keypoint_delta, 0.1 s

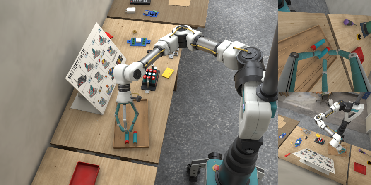R -140 1327 794, 0 77 -64, -87 -32 -38, 27, tips 0 -20 199, 18 10 199, -17 10 199. Base. Camera 2176, -5 79 61, 100 6 0

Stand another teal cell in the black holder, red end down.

R501520500503501501495498498t500500500i499499500m501500500 B500500500
